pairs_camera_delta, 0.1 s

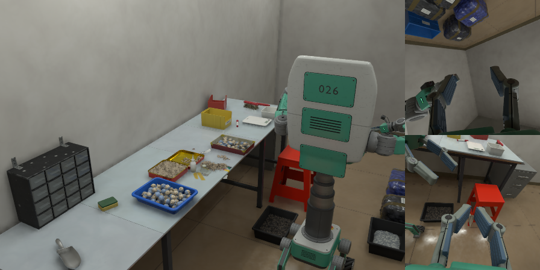R 1171 -35 2644, -67 14 72, 67 -30 68, 9. L 1045 -37 2655, 79 24 56, -47 -34 81, 58. Base. Camera 1346, -1 -92 -39

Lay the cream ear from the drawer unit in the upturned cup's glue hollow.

R: position x=+1 y=+0 z=+1 rotation rx=-0.1 ry=+0.0 rz=+0.0 grip=-2 | L: position x=+0 y=+0 z=+1 | base forward=-24 left=+0 turn_left=-0.1
